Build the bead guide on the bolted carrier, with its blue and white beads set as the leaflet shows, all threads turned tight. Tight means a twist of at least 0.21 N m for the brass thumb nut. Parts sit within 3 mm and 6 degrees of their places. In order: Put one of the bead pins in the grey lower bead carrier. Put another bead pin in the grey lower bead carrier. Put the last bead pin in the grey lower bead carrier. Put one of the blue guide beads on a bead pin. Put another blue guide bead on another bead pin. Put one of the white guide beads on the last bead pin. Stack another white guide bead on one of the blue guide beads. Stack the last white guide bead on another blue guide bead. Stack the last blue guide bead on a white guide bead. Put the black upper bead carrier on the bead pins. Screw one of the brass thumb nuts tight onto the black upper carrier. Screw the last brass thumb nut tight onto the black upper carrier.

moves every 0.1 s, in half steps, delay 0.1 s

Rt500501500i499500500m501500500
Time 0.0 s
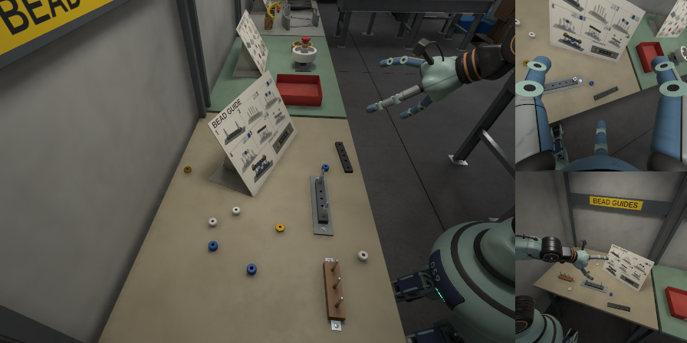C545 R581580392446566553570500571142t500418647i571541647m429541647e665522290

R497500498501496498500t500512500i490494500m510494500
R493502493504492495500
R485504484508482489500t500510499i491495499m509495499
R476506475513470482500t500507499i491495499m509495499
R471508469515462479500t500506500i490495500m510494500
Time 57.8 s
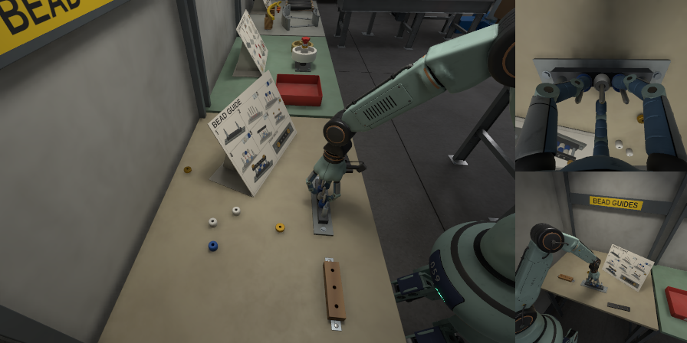C545 R554661384499600500442500418039t500473647i524514647m476514647e602535348

R500490500
R500474500
R495450496
R486428495
R461442489
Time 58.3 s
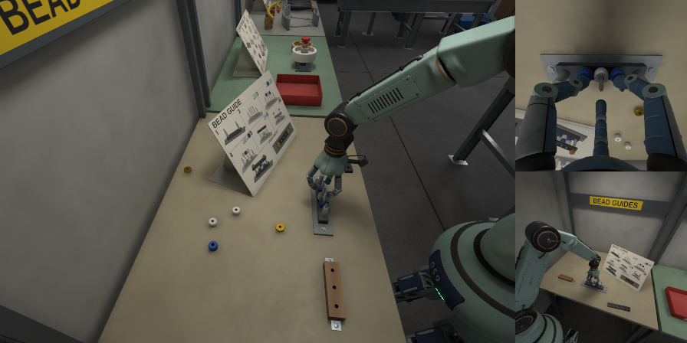C545 R553655384499600500442500418040t500472647i524515647m476514647e605532346

R429486483
R406522479
R399538476
R404542475500500500500
R406544476
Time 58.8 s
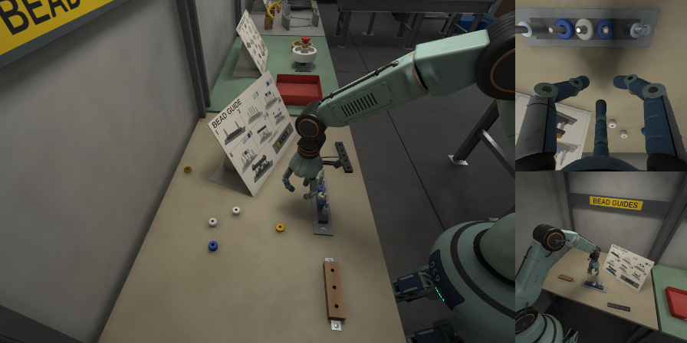C545 R532653378500600500442500418040t500472647i524515647m476514647e596538345

R415542478
R425540480
R443534486
R468528494
R488518496
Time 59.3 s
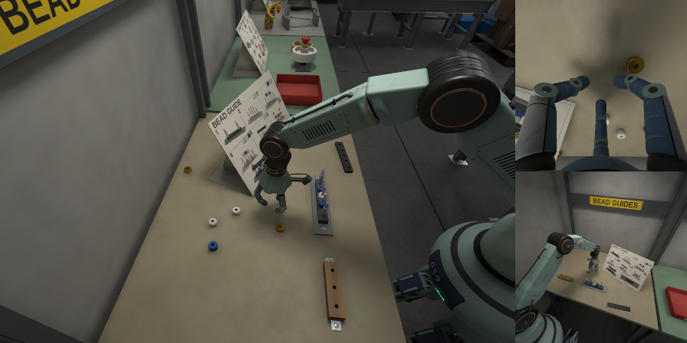C545 R512663373501600500442500418040t500472647i524515647m476514647e581553346

R497508498
hold
hold
B504500500
B516500500
B532500500
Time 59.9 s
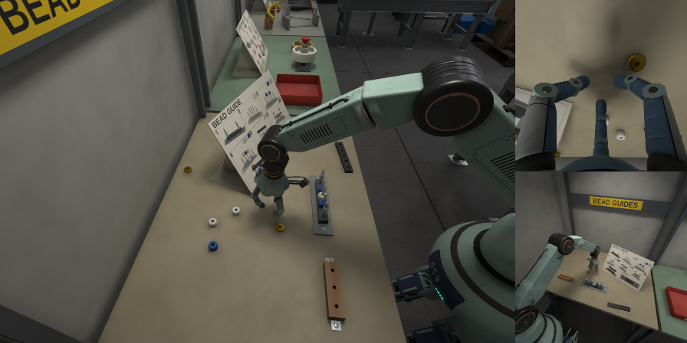C545 R511665373500600500442500418040t500472647i524515647m476514647e579555346

B545501500
B552501501
B549500501
B541500500
B527500500
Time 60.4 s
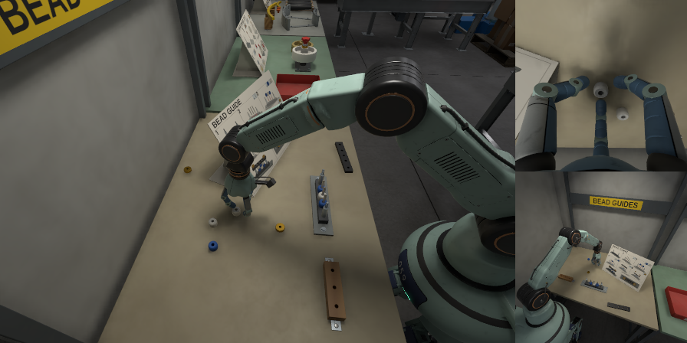C545 R488665373500600500443500418040t500472647i524515647m476514647e556555347

hold
hold
hold
hold
hold
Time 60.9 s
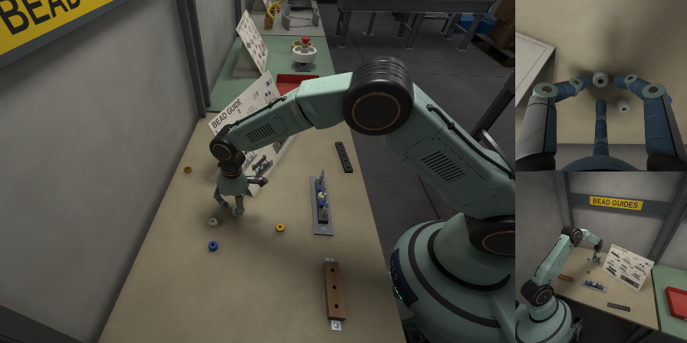C545 R482665374500600500443500418040t500472647i524515647m476514647e550555347

hold
hold
hold
R502502501
R504506501
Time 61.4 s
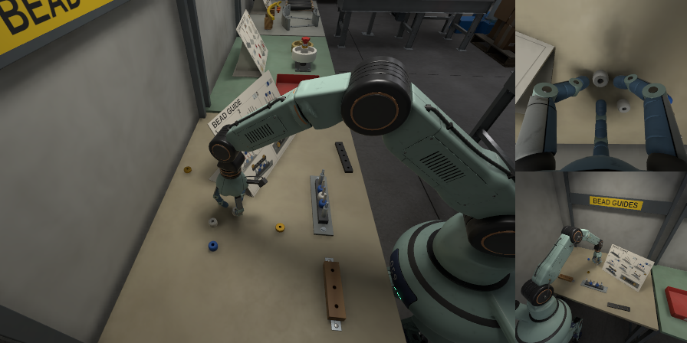C545 R481665374500600500443500418040t500472647i524515647m476514647e550555347

R504508501
R503510500
R503512500
R500512500
R500510500500502500500
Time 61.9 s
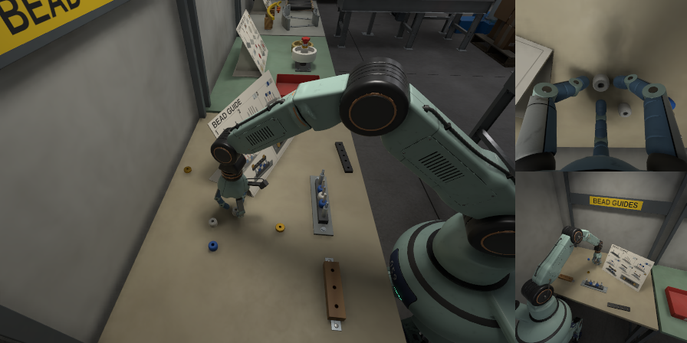C545 R482667374500600500443500418040t500472647i524515647m476514647e549556347

R500510500
R500512500
R500512500
R500512500
R500510500
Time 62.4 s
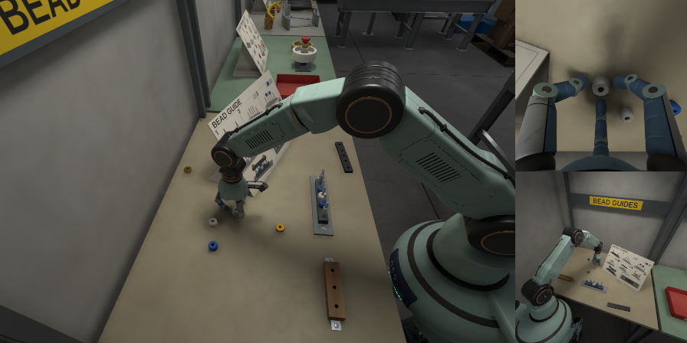C545 R482671374500600500442500419040t500472647i524515647m476514647e548557347

R500508500
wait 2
Rt500501500i499499500m501500500
Rt500505500i496497500m504498500
Ri496497500
Rt500505500i495497500m504498500
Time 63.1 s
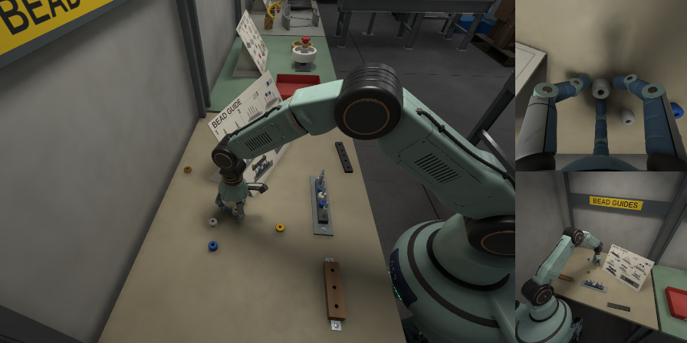C545 R482672374500600500442500419039t500473647i524514647m476514646e548558348

Rt500505500i495497500m504498500
Rt500505500i495497500m504498500
Rt500505500i495497500m504497500
Rt500501499i498499499m501499499
Rt500504498i493496497m506496497
